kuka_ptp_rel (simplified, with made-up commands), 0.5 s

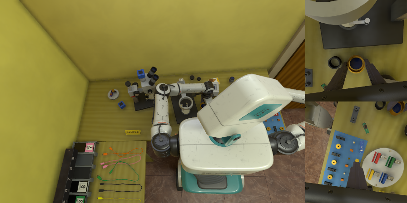R joints 99 68 -116 128 -98 74 -39, 339 -279 118, 0 1 -100, 99 16 0, 0. L joints 80 5 -108 80 -97 70 2, 434 -21 21, 0 0 -100, 97 25 0, 55. Torso joints 375. Base. Camera -135 156 1240, 45 15 -88, 2 -99 -16

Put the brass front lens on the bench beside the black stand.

R: PTP_REL {A1 -0.01, A2 -0.03, A3 -0.01, A4 -0.05, A5 0.02, A6 -0.01, A7 -0.03}
R: GRIP(0.1)
L: PTP_REL {A1 -0.70, A2 -0.26, A3 -0.29, A4 -0.83, A5 -0.32, A6 -0.45, A7 0.16}
L: GRIP(45.2)
